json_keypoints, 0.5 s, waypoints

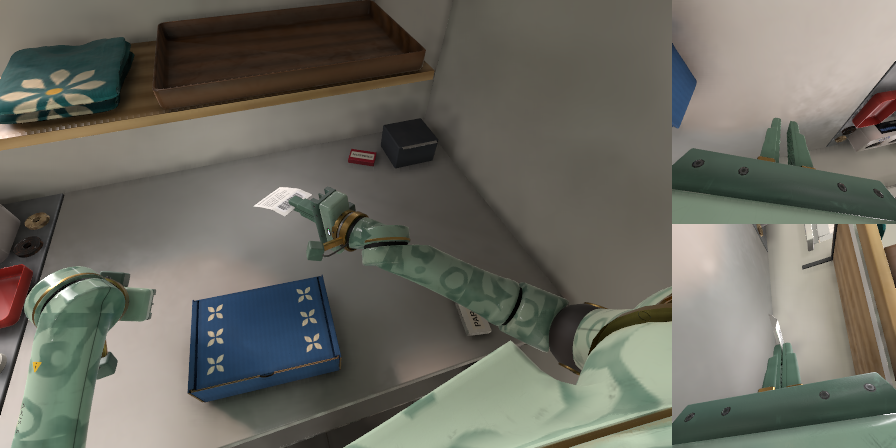R 548 -169 151, 91 36 -21, 20 6 98, 0. L 533 170 89, 53 8 -84, 37 87 32, 11. Base. Camera 135 -36 622, 55 -29 -78, -47 -88 0
{"right": {"points": [439.0, -212.7, 176.3, 545.9, -169.6, 141.3, 549.9, -168.3, 161.0]}, "left": {"points": [468.5, 161.2, 189.8, 538.4, 183.7, 93.6, 526.8, 156.8, 83.9]}, "base": [0.0, 0.0, 0.000]}

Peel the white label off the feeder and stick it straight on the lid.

{"right": {"points": [423.6, -111.2, 170.2, 520.9, -48.1, 137.8, 524.3, -46.3, 157.4]}, "left": {"points": [542.8, 142.9, 244.5, 581.9, 153.8, 131.1, 569.6, 138.5, 127.2]}}
